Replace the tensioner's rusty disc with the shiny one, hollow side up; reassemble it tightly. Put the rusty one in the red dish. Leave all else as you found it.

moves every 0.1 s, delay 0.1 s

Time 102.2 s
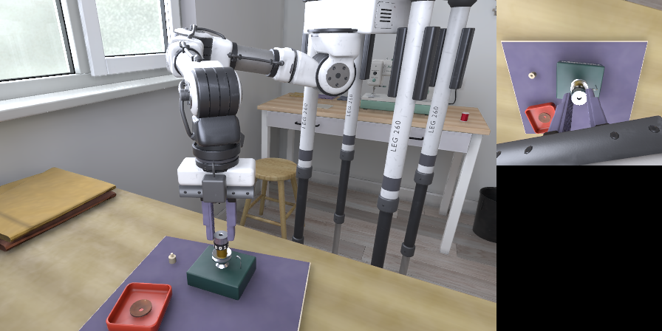C522 R489576358500600500599500483022e468507446

R500500499500557500500
R500500499500557500500e502490500
R500500499500557500500
R500500499501557500500e503489498
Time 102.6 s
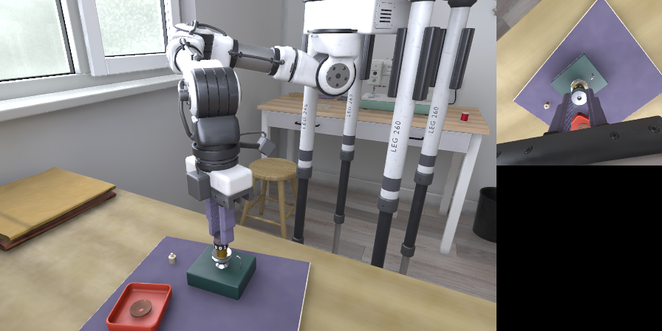C522 R489576358500600500556500417022e468504446

R500500499501557500500
R500500500501557500500e504487497
R500500500501556501500
R500500500502556500500
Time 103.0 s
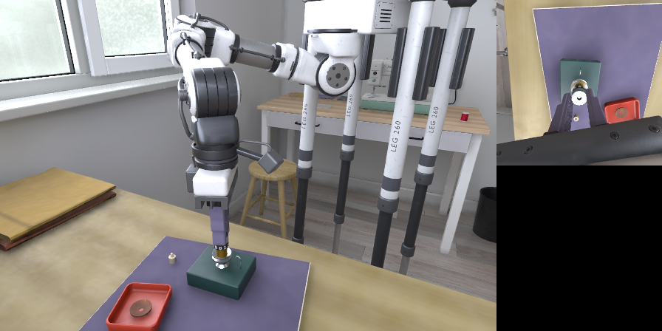C522 R489576358500600499480499402022e469500446

R500500500501555500500e504490496
R500500500501546500500
R500500500501534500500
R500500500501519500500
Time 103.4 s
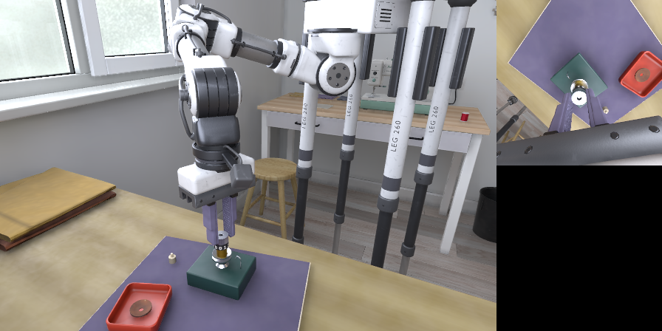C522 R489576358500600499419499441022e471496445

hold
hold
hold
R500500500500500499510
R500500500500500499507
